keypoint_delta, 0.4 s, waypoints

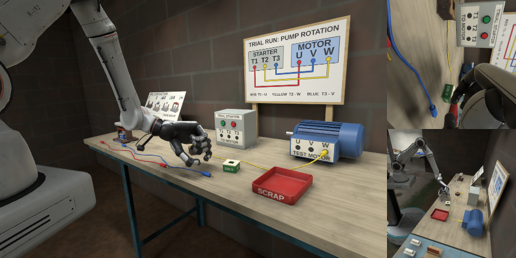R 15 282 700, 56 61 -56, 72 -3 69, 9, tips 24 45 154, 25 89 156, 9 62 105, -14 57 94, -30 55 84. Base. Camera 1111, -2 22 97, 100 8 0

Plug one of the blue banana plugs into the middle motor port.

R509546487496501499502501505t500500500i500500500m500500500r500500500l500500500 B500500500
